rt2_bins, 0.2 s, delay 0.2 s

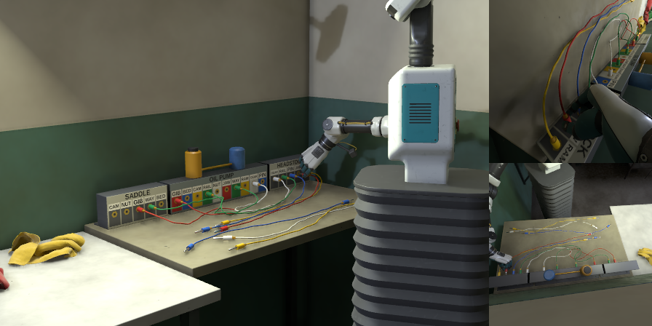R 448 -671 874, 47 -56 -69, 43 82 -37, 2, tips 15 36 125, 16 60 126, 7 44 67, -10 42 59, -22 41 53. Base. Camera -96 1880 1442, 29 -94 -20, -95 -30 -1

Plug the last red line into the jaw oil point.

0 129 127 129 128 128 128 255 129 137 124 130 119 123 128 128 127 129 128 127 128 128 128 128 128 128
